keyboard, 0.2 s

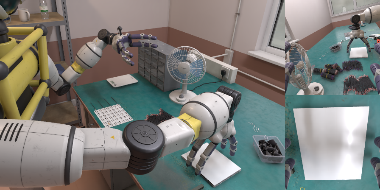R 345 809 837, -2 100 3, 85 0 53, 202, tips 29 -117 235, 29 117 235, -29 117 235, -29 -117 235. L 9 471 1413, 78 7 -63, -62 24 -74, 202, tips 29 117 235, 29 -117 234, -29 -117 234, -29 117 234. Camera 854, 1 49 87, 100 -1 0

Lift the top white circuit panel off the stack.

R> a1 f13 w1 k1 l1
